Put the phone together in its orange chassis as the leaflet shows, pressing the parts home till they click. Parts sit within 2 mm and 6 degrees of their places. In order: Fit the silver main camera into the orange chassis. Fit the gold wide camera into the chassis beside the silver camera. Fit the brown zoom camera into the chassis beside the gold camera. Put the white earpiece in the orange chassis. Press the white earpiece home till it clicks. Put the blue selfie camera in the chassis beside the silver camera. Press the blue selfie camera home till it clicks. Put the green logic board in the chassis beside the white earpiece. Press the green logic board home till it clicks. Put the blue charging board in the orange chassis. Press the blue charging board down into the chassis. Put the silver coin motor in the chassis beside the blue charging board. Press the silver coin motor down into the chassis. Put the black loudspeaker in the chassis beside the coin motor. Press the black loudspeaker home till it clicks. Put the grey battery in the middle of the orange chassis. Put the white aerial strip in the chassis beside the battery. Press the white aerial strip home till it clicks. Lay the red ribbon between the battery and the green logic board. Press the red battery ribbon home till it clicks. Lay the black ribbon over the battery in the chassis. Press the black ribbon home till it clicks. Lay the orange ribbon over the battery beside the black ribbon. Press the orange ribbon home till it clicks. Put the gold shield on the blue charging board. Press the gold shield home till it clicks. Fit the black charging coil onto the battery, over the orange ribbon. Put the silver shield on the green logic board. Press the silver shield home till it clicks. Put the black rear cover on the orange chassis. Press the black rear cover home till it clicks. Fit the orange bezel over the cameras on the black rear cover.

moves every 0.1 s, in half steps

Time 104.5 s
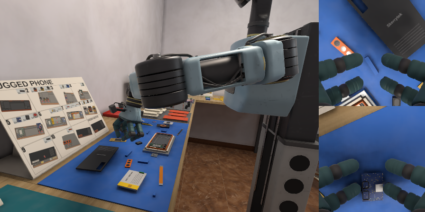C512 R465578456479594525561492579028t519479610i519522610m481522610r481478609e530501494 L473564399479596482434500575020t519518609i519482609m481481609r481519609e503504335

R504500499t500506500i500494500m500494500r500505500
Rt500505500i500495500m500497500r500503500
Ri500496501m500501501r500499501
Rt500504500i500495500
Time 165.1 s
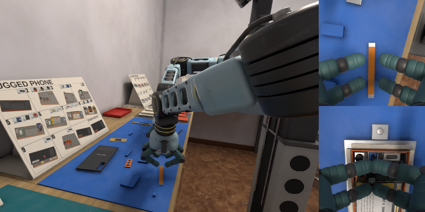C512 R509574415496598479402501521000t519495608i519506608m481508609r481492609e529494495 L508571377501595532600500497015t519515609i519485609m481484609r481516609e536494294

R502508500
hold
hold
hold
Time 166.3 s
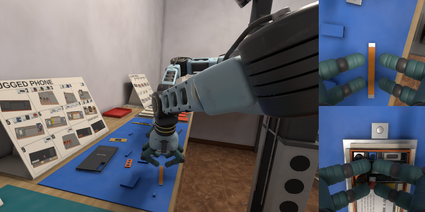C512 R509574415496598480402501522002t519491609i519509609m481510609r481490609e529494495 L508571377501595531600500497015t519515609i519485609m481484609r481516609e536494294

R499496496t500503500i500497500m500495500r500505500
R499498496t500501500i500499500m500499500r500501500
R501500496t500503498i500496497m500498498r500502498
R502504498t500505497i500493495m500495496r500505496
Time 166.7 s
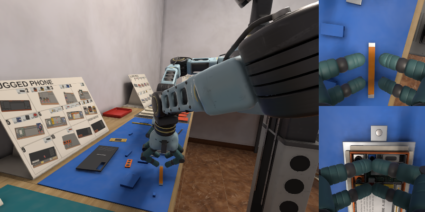C512 R509574414496598480402501522000t519494609i519507609m481507609r481493609e529494494 L508571377501595532600500497015t519515609i519485609m481484609r481516609e536494294

R502510500t500505497i500492495m500494496r500506496
R502516500
R502514500t500504497
hold
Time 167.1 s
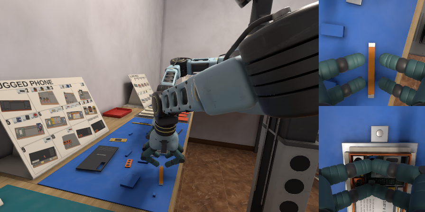C512 R509575414496598480402501522000t519495609i519506609m481505608r481494608e529495494 L508571377501595532600500497015t519515609i519485609m481484609r481516609e536494294

hold
hold
R502496500
R502484502
R511474518498502502500t500501498i500497497m500499499r500501499
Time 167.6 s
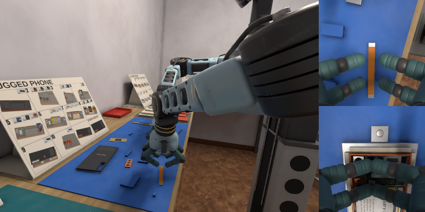C512 R509575414496598481402501522000t519495609i519506609m481506608r481494608e529495494 L508571377501595532600500497015t519515609i519485609m481484609r481516609e536494294

R521464541496504501500t500495499i500504499m500504500r500496500
R539462573496506501500t500491500i500508500m500508501r500492501
R552464602494508501500i500508500m500508501r500492501
R564472622494510501500
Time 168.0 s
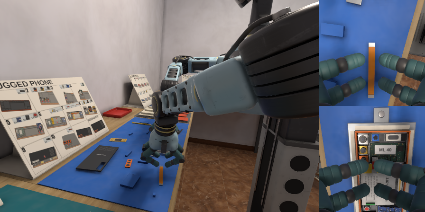C512 R513570423495597478403500525008t519487609i519511609m481512609r481488609e534491504 L508571377501595532600500497015t519515609i519485609m481484609r481516609e536494294

R571478636494512501500e607476631
R576488643494512501500e630480629
R578496643494512501500i500501500
R574506634494512501500
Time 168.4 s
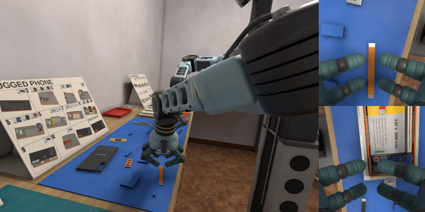C512 R523567445492596475405500531013t519485609i519514609m481515609r481485609e552488525 L508571377501595532600500497015t519515609i519485609m481484609r481516609e536494294

R568514623494512501500
R557522605496510501500
R547528584496508499500
R530524555
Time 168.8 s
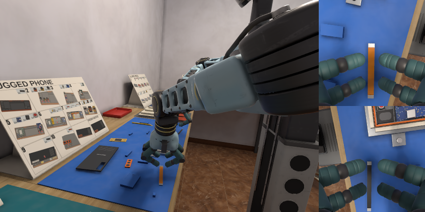C512 R532570462489595472407500536013t519485609i519515609m481515609r481485609e576490537 L508571377501595532600500497015t519515609i519485609m481484609r481516609e536494294

hold
R508506512
hold
hold
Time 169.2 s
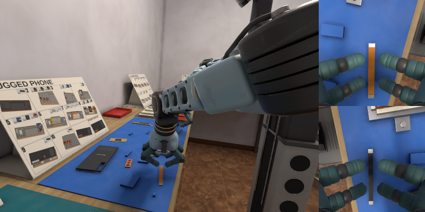C512 R534572466490595471407501537013t519485609i519515609m481515609r481485609e581491538 L508571377501595531600500497015t519515609i519485609m481484609r481516609e536494294

hold
R502514498502500500500
R503528494
R503538494
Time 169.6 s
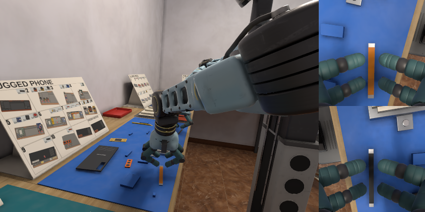C512 R534574465490595472407501537013t519485609i519515609m481515609r481485609e580491538 L508571377501595531600500497015t519515609i519485609m481484609r481516609e536494294

R503540494
R503532496
R504522499e496518497
hold
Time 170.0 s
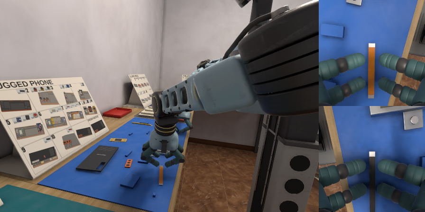C512 R534579465490596472407501537013t519485609i519515609m481515609r481485609e577493537 L508571377501595531600500497015t519515609i519485609m481484609r481516609e536494294

R502506500
hold
Rt500505500i500495500m500496501r500504501
Rm500496501
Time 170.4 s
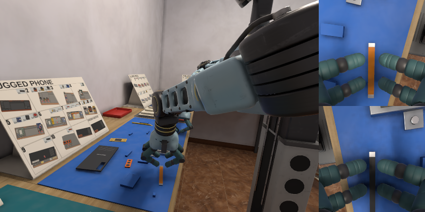C512 R534579465489596473407500537009t519488609i519513609m481514608r481486608e578494537 L508571377501595531600500497015t519515609i519485609m481484609r481516609e536494294

Rt500505500m500496501r500504501
Rt500505500i500495500m500496501r500504501
Rt500505500i500495500m500496501r500504501
Rt500505500i500495500m500496501r500504501
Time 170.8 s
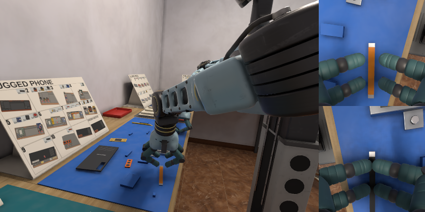C512 R534579465489596473407500537000t519494609i519508609m481509608r481491608e577495537 L508571377501595531600500497015t519515609i519485609m481484609r481516609e536494294

R502502500i500496500m500496501r500504501
R502496500m500496501r500504501
R504490501t500502499i500497498m500499500r500501500
R504480501t500506494i500491492m500493494r500507494
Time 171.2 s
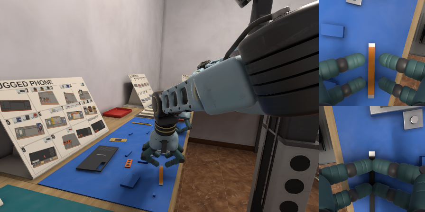C512 R534579465490596473407501537000t519494610i519507610m481507610r481493610e578494537 L508571377501595531600500497015t519515609i519485609m481484609r481516609e536494294

R502472500t500510491i500485486m500486487r500514487
R502466500t500513488i500481481m500482482r500518482
R502466500
R502474500i500482483
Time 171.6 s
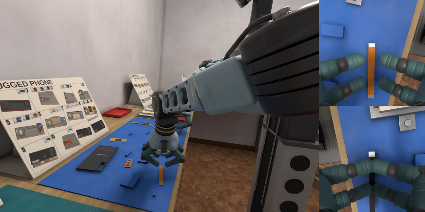C512 R535574465489596472407500537000t519496608i519505608m481507609r481493609e580493538 L508571377501595531600500497015t519515609i519485609m481484609r481516609e536494294

hold
hold
hold
hold
R490490486
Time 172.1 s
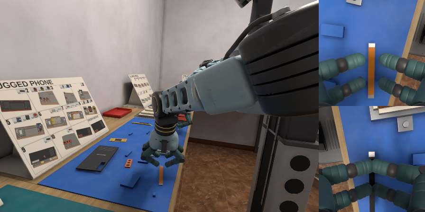C512 R534572465489596472407501537000t519496608i519505608m481507609r481493609e581493538 L508571377501595531600500497015t519515609i519485609m481484609r481516609e536494294

R477480469502498500500
R456472443502494500500
R440472421500492500500
R429478405500490500500e366488446
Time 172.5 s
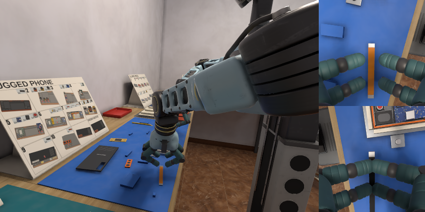C512 R529569458490596473406500535000t519496608i519505608m481507609r481493609e570492535 L508571377501595531600500497015t519515609i519485609m481484609r481516609e536494294

R422484395500490502500e365490431
R419492391500490502500e369492420
R417498390498490502500
R422506395498490502500
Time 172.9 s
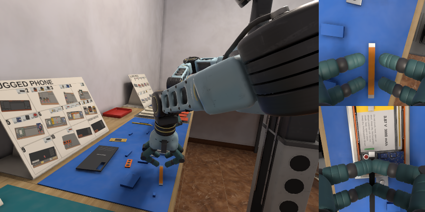C512 R517568442492596473405501530000t519496608i519505608m481507609r481493609e549490523 L508571377501595531600500497015t519515609i519485609m481484609r481516609e536494294

R429512405498490502500
R440518421500492502500
R451522438500494502500
R469518459
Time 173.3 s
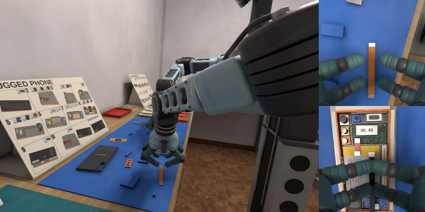C512 R506570429494596473403501525000t519496608i519505608m481507609r481493609e537493510 L508571377501595531600500497015t519515609i519485609m481484609r481516609e536494294

hold
hold
hold
hold
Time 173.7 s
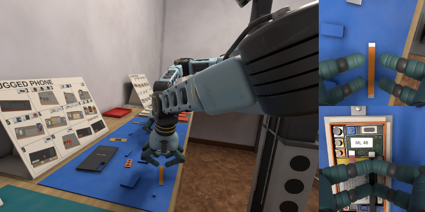C512 R504571426493596472403500525000t519496608i519505608m481507609r481493609e536494507 L508571377501595531600500497015t519515609i519485609m481484609r481516609e536494294

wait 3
R502500502
hold
hold
R502504502
R502510502500498500500
R504516503
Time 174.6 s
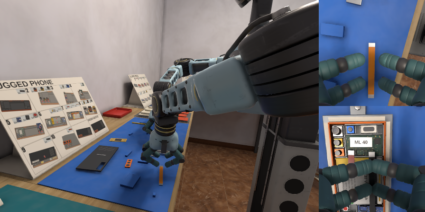C512 R504572426493596472403500525000t519496608i519505608m481507609r481493609e536495507 L508571377501595532600500497015t519515609i519485609m481484609r481516609e536494294

R504518503
R504514501
hold
hold
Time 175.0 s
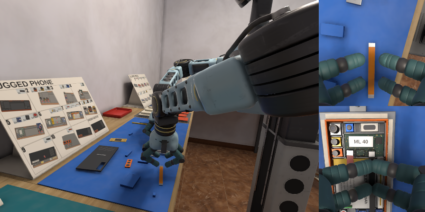C512 R504575426493596472403500524000t519496608i519505608m481507609r481493609e536496507 L508571377501595532600500497015t519515609i519485609m481484609r481516609e536494294

hold
R502500502
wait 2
R502502502
Rt500511490
R500504502t500506494i500488489m500487488r500512488
Rt500497499i500500497m500498496r500502496
Rt500490501i500509501m500507500r500493500
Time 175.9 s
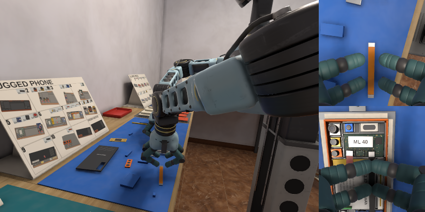C512 R504575426493596472403500524000t519494608i519506608m481507608r481492608e535496507 L508571377501595532600500497015t519515609i519485609m481484609r481516609e536494294

R502502502t500490501i500510501m500509500r500492500
Rm500509502r500491502
Rr500492503
Rm500505502r500493502
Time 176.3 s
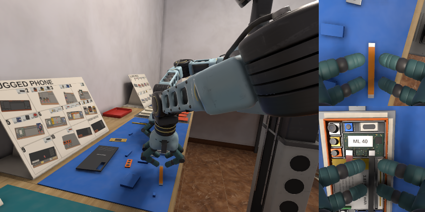C512 R504575426493596472403500524014t519485609i519515609m481514608r481485608e535496507 L508571377501595532600500497015t519515609i519485609m481484609r481516609e536494294

Rm500504502r500495502
R500498500
R500496500m500504503r500497503
hold
hold
